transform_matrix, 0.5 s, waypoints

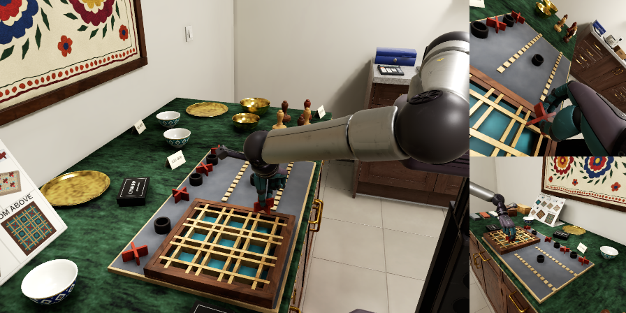R 436 79 104, 0 0 -100, 0 -100 0, 18, tips 15 31 124, 23 65 125, 6 64 125, -10 43 56, -22 42 51. Base. Camera 256 861 643, 28 -84 -46, -95 -32 -1
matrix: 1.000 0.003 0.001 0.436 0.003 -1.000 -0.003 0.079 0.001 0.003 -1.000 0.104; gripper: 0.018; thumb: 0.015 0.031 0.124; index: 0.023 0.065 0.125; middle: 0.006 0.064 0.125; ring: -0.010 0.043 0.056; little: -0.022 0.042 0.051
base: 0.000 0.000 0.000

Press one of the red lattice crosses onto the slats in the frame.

matrix: 1.000 0.008 -0.002 0.425 0.008 -1.000 -0.002 0.114 -0.002 0.002 -1.000 0.081; gripper: 0.003; thumb: 0.016 0.049 0.118; index: 0.022 0.058 0.123; middle: 0.006 0.056 0.122; ring: -0.010 0.042 0.056; little: -0.021 0.041 0.051
